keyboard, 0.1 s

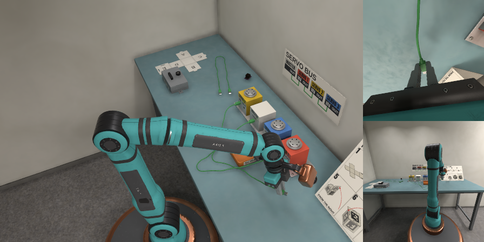R 255 1119 736, 20 97 -16, 60 0 80, 14. Base. Camera 2000, -8 69 72, 99 12 0

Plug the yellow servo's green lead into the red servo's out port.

> a5 r1 w18 q7 x14
